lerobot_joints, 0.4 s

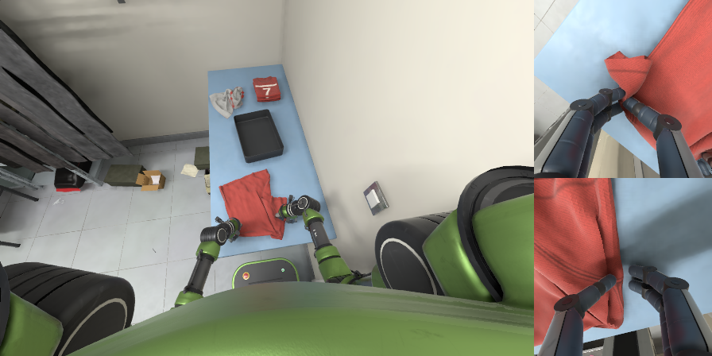R joints -1 -14 86 -137 66 -90, 360 -145 837, 0 1 -100, -26 -97 -1, 16, tips 0 -18 145, 12 16 147, -12 14 147. L joints -17 -24 97 28 -40 136, 318 113 857, 0 0 -100, 71 -70 0, 0, tips 0 8 145, 12 -5 147, -12 -5 147. Torso joints 832. Base. Head -8 62. Camera 94 -8 1818, 46 -7 -88, -14 -99 0
{"right_j1.pos": -1.2, "right_j2.pos": -14.0, "right_j3.pos": 86.2, "right_j4.pos": -137.1, "right_j5.pos": 65.9, "right_j6.pos": -89.7, "right_grip.pos": 13, "right_thumb_x.pos": 0.0, "right_thumb_y.pos": -18.2, "right_thumb_z.pos": 144.9, "right_index_x.pos": 11.5, "right_index_y.pos": 16.1, "right_index_z.pos": 146.5, "right_middle_x.pos": -11.5, "right_middle_y.pos": 14.5, "right_middle_z.pos": 146.6, "left_j1.pos": -17.0, "left_j2.pos": -24.3, "left_j3.pos": 97.4, "left_j4.pos": 28.1, "left_j5.pos": -40.0, "left_j6.pos": 136.0, "left_grip.pos": 0, "left_thumb_x.pos": 0.0, "left_thumb_y.pos": 7.8, "left_thumb_z.pos": 145.1, "left_index_x.pos": 11.5, "left_index_y.pos": -4.9, "left_index_z.pos": 146.9, "left_middle_x.pos": -11.5, "left_middle_y.pos": -4.9, "left_middle_z.pos": 146.6, "t1.pos": 831.6, "forward.pos": 0.0, "left.pos": 0.0, "turn_left.pos": 0.0, "pan.pos": -8.1, "tilt.pos": 62.0}

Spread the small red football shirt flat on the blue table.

{"right_j1.pos": -1.4, "right_j2.pos": -13.9, "right_j3.pos": 85.8, "right_j4.pos": -137.4, "right_j5.pos": 65.7, "right_j6.pos": -89.6, "right_grip.pos": 2, "right_thumb_x.pos": 0.0, "right_thumb_y.pos": -12.2, "right_thumb_z.pos": 145.8, "right_index_x.pos": 11.5, "right_index_y.pos": 8.1, "right_index_z.pos": 146.5, "right_middle_x.pos": -11.5, "right_middle_y.pos": 5.8, "right_middle_z.pos": 146.8, "left_j1.pos": -17.0, "left_j2.pos": -24.3, "left_j3.pos": 97.5, "left_j4.pos": 28.1, "left_j5.pos": -40.0, "left_j6.pos": 136.1, "left_grip.pos": 0, "left_thumb_x.pos": 0.0, "left_thumb_y.pos": -21.8, "left_thumb_z.pos": 126.0, "left_index_x.pos": 11.5, "left_index_y.pos": 19.3, "left_index_z.pos": 132.6, "left_middle_x.pos": -11.5, "left_middle_y.pos": 18.3, "left_middle_z.pos": 133.2, "t1.pos": 831.4, "forward.pos": 0.0, "left.pos": 0.0, "turn_left.pos": 0.0, "pan.pos": -8.1, "tilt.pos": 62.0}
